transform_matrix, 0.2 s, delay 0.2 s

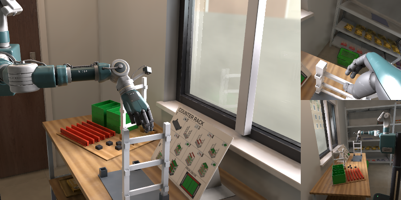R 617 -559 333, 25 4 -97, 21 -98 2, 17, tips 15 30 125, 24 62 126, 7 62 125, -10 42 57, -22 41 52. Base. Camera 394 -1628 776, 21 93 -30, 98 -21 2
matrix: 0.945 0.207 0.254 0.617 0.204 -0.978 0.038 -0.559 0.257 0.016 -0.966 0.333; gripper: 0.017; thumb: 0.015 0.030 0.125; index: 0.024 0.062 0.126; middle: 0.007 0.062 0.125; ring: -0.010 0.042 0.057; little: -0.022 0.041 0.052
base: 0.000 0.000 0.000

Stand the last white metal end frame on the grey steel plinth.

matrix: 0.821 0.494 0.286 0.624 0.510 -0.860 0.020 -0.496 0.256 0.130 -0.958 0.347; gripper: 0.026; thumb: 0.015 0.026 0.125; index: 0.024 0.067 0.126; middle: 0.007 0.067 0.125; ring: -0.010 0.041 0.063; little: -0.021 0.040 0.057
